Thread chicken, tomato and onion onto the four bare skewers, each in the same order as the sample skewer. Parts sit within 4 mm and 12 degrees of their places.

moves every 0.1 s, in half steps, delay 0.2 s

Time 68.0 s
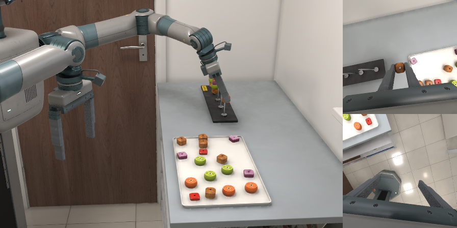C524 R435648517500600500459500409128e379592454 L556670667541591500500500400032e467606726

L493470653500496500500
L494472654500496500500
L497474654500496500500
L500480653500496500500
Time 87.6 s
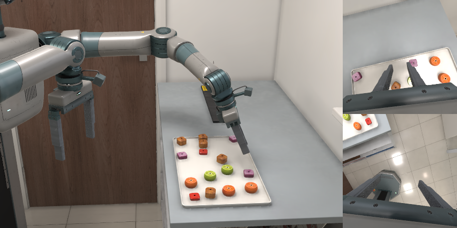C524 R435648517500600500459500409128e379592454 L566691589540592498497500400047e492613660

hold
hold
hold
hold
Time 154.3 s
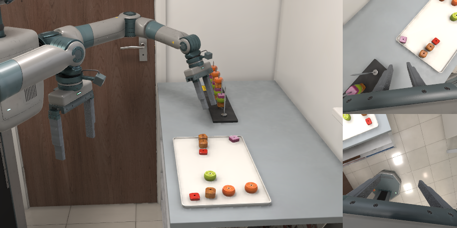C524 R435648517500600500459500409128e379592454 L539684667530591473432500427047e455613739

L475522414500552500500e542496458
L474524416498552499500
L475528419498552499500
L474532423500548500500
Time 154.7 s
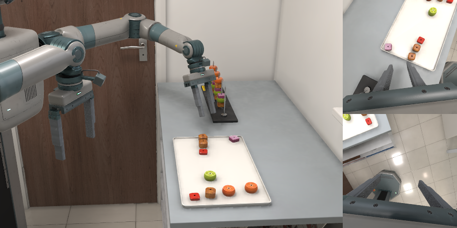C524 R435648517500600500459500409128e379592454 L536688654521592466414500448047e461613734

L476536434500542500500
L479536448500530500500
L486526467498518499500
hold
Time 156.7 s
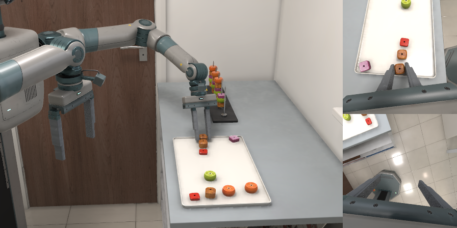C524 R435648517500600500459500409128e379592454 L532705639510591461403500475033e469619725

hold
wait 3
L497472501
L498448503501498498500e496478507
L498422521499488497500e481470521
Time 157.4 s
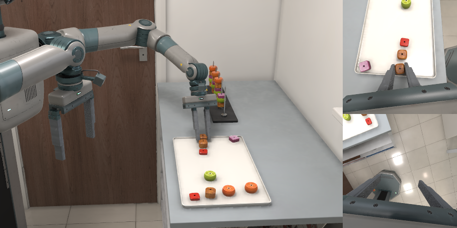C524 R435648517500600500459500409128e379592454 L532705639510591461403499475032e469619725

L497412541500476500500
L499418567500464500500
L503426583500456500500
L508438594500452500500
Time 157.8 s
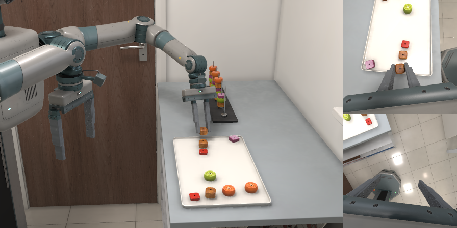C524 R435648517500600500459500409128e379592454 L532696641512591461405500470032e466615728

L512446599500450500500
L516452599500450500500
L519456601500450500500
L524456602500450500500
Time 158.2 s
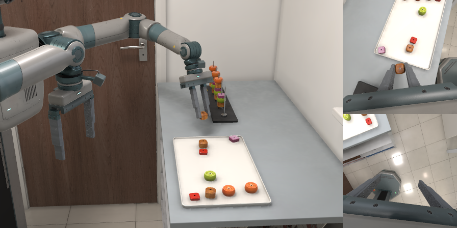C524 R435648517500600500459500409128e379592454 L533685657522591466416500445032e455613739

L528456602500450500500
L529458601500450500500
L532460600502450501500
L536458598501450498500
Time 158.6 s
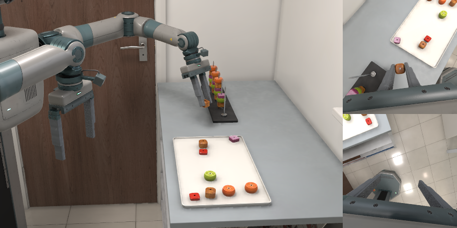C524 R435648517500600500459500409128e379592454 L537679673531591473434500425032e449613744

L538460599503450499500
L540460599501450498500
L543460598500450500500
L544462596500450500500e507488493
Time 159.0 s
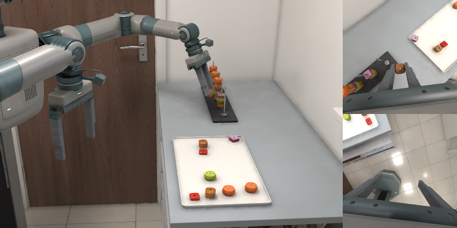C524 R435648517500600500459500409128e379592454 L543673688537591482456500410032e446613746

L547462596500450500500e515486488
L548466594503450499500e520484484
L549470592503450499500e525486480
L544478582503460499500e522486481
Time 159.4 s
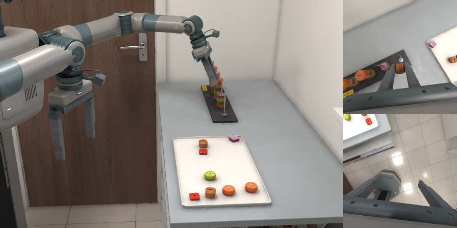C524 R435648517500600500459500409128e379592454 L549668702539591490479499402032e446612746

L537488567501470498500
L524494544501482498500
hold
hold
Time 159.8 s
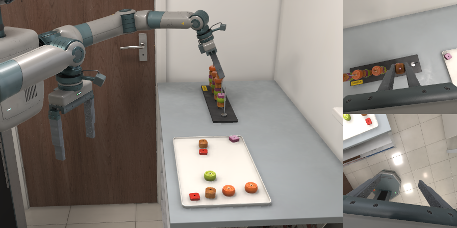C524 R435648517500600500459500409128e379592454 L558665716540592501503499400032e450610743

hold
hold
L498504499
L498512499
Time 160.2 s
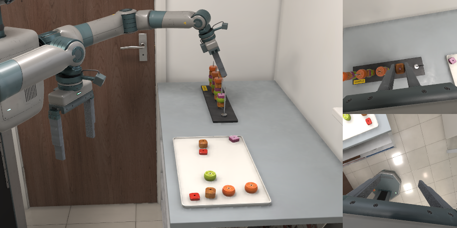C524 R435648517500600500459500409128e379592454 L559665718541591502506500400032e450610743

L497524501
L498534499
L497548501
L496562499
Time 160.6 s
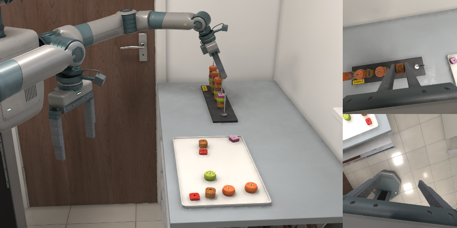C524 R435648517500600500459500409128e379592454 L559667718541591502506500400032e450610743

L498572499
L497574498
L497564498
L496550499500500500514
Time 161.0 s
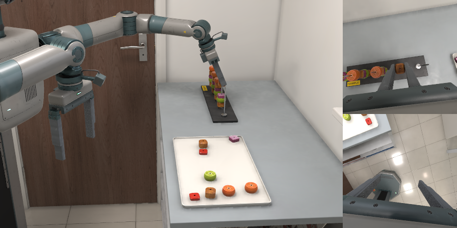C524 R435648517500600500459500409128e379592454 L559677718541591502506500400032e450612743

L496530499
hold
hold
hold
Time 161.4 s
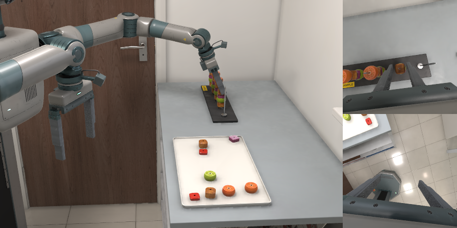C524 R435648517500600500459500409128e379592454 L559685718540591502506500400046e450614743

hold
L485474497
L472452491
L453434462
L443432427
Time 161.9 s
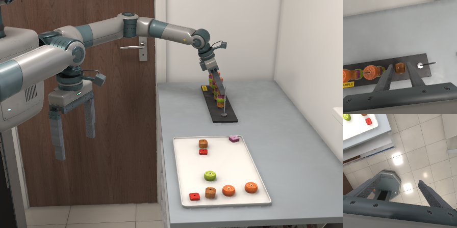C524 R435648517500600500459500409128e379592454 L557683718540591502506500400046e449614744

L444444392
L453458368e526482479
L464474354e546478463
L473484348e558476452
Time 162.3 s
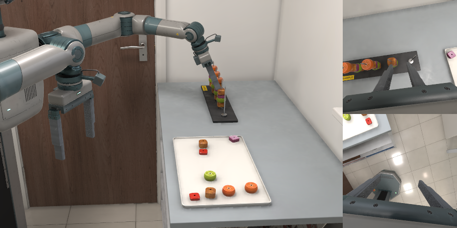C524 R435648517500600500459500409128e379592454 L550674704541591502506500400046e448613745

L477492346e563474444
L480496345
L483500345
L484502346
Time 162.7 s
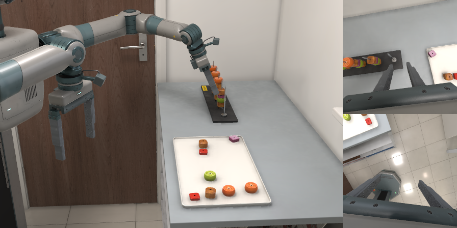C524 R435648517500600500459500409128e379592454 L546673681541591503506500400046e457609737

L487506345
L488508344
L490510345e577480390
L491510343500500500510
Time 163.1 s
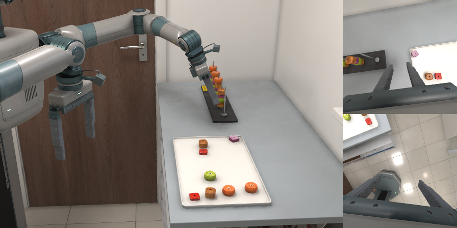C524 R435648517500600500459500409128e379592454 L545674657540591503506500400046e468607725

L492510344
L492512344
L494516345
L496518346
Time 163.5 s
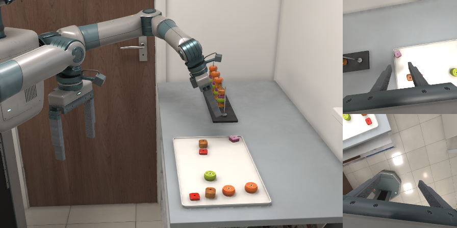C524 R435648517500600500459500409128e379592454 L544676633540591503506500400056e479604707

L498520347e548504362
L499520346e540502359
L500522347
L500524347
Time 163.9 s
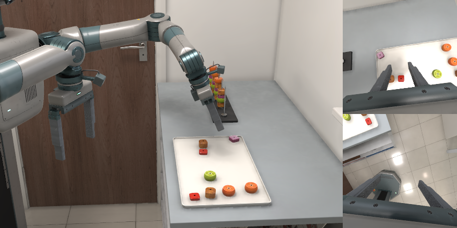C524 R435648517500600500459500409128e379592454 L544679609540592503506501400056e488604686

L502528348
L504530349
L505532350
L507536351
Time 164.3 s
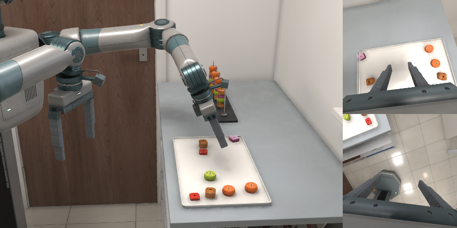C524 R435648517500600500459500409128e379592454 L545684585540592503506501400056e491607663

L508542354
L509546360
L506546382
L503540408
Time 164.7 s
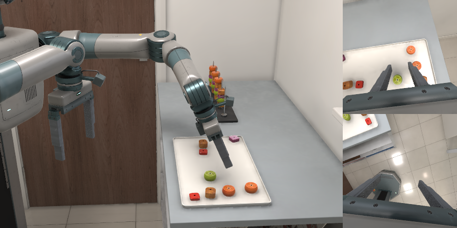C524 R435648517500600500459500409128e379592454 L547690562539592503506501400056e490613638

L500528445
L500514474
hold
hold
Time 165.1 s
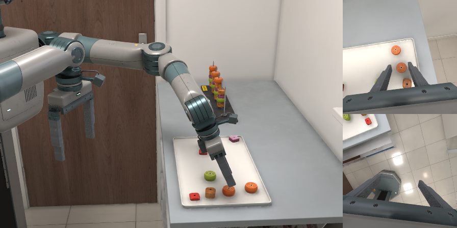C524 R435648517500600500459500409128e379592454 L547696550540592503506501400056e487618625

hold
L499498502
L499502502
L499524504
L499548504498500499497
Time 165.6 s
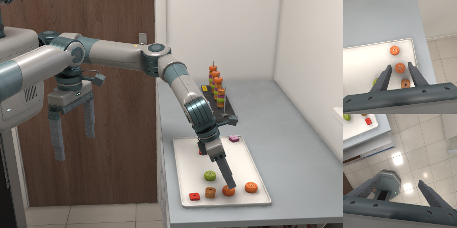C524 R435648517500600500459500409128e379592454 L547696549540591503506500400056e487618625

L499556504
L499548504
L499530502500500500497
hold
